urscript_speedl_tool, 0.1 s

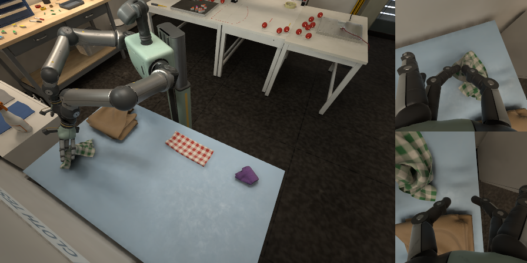R -804 886 737, -12 98 -17, -83 -1 56, 40, tips 0 -29 145, 23 102 129, 0 28 146, -23 102 129. L -698 831 519, -46 81 -37, -62 0 78, 0, tips 0 9 146, 23 -90 139, 0 -8 148, -23 -80 144. Base. Camera 1824, 0 80 60, 100 0 0

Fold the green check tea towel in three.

speedl(in_tool([0.000, 0.000, 0.000, 0.00, 0.00, 0.00]), a=5) # right
rq_move(175) # right
set_thumb([0.000, 0.000, 0.000]) # right
set_index([0.000, 0.000, 0.000]) # right
set_middle([0.000, 0.000, 0.000]) # right
set_ring([0.000, 0.000, 0.000]) # right
speedl(in_tool([0.000, 0.000, 0.000, 0.00, 0.00, 0.00]), a=5) # left
rq_move(255) # left
set_thumb([0.000, 0.000, 0.000]) # left
set_index([0.000, 0.000, 0.000]) # left
set_middle([0.000, 0.000, 0.000]) # left
set_ring([0.000, 0.000, 0.000]) # left
set_base([0.000, 0.000, 0.00])
